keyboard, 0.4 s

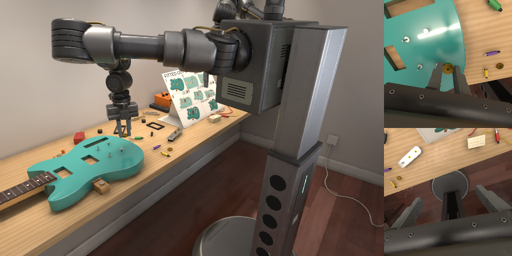R 111 296 1124, 0 100 0, 70 0 72, 110. L -254 446 884, 0 100 0, 91 0 42, 22. Base. Camera 560, 1 43 90, 100 -3 0

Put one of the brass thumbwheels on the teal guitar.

L> a39 f12 s58 q30 x4
